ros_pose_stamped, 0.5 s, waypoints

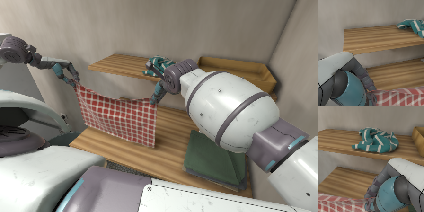R 554 -254 1145, 0 50 -86, 100 0 0, 0, tips 21 49 154, 30 67 156, 6 64 155. L 553 192 1145, 1 -50 -87, -100 -1 -1, 0, tips 22 -49 151, 29 -68 154, 6 -69 153. Base. Camera 24 -452 1504, 78 26 -57, 33 -94 2
right_pose: {position: {x: 0.5536, y: -0.2539, z: 1.1446}, orientation: {x: -0.684, y: -0.682, z: -0.184, w: 0.185}}
right_gripper: {position: 0.0000}
right_thumb: {thumb_x: 0.0210, thumb_y: 0.0494, thumb_z: 0.1545}
right_index: {index_x: 0.0304, index_y: 0.0666, index_z: 0.1558}
right_middle: {middle_x: 0.0063, middle_y: 0.0640, middle_z: 0.1551}
left_pose: {position: {x: 0.5534, y: 0.1915, z: 1.1454}, orientation: {x: 0.685, y: -0.682, z: 0.184, w: 0.179}}
left_gripper: {position: 0.0000}
left_thumb: {thumb_x: 0.0215, thumb_y: -0.0494, thumb_z: 0.1511}
left_index: {index_x: 0.0292, index_y: -0.0681, index_z: 0.1535}
left_middle: {middle_x: 0.0058, middle_y: -0.0687, middle_z: 0.1527}
base: {forward: 0.0000, left: 0.0000, turn_left: 0.000}

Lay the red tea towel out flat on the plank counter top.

right_pose: {position: {x: 0.5509, y: -0.2726, z: 1.1080}, orientation: {x: -0.679, y: -0.676, z: -0.199, w: 0.205}}
right_gripper: {position: 0.0005}
right_thumb: {thumb_x: 0.0226, thumb_y: 0.0657, thumb_z: 0.1493}
right_index: {index_x: 0.0294, index_y: 0.0550, index_z: 0.1517}
right_middle: {middle_x: 0.0066, middle_y: 0.0585, middle_z: 0.1523}
left_pose: {position: {x: 0.5506, y: 0.1859, z: 1.1089}, orientation: {x: 0.680, y: -0.676, z: 0.200, w: 0.200}}
left_gripper: {position: 0.0003}
left_thumb: {thumb_x: 0.0226, thumb_y: -0.0536, thumb_z: 0.1501}
left_index: {index_x: 0.0291, index_y: -0.0629, index_z: 0.1516}
left_middle: {middle_x: 0.0058, middle_y: -0.0687, middle_z: 0.1526}
base: {forward: -0.0001, left: 0.0000, turn_left: 0.000}
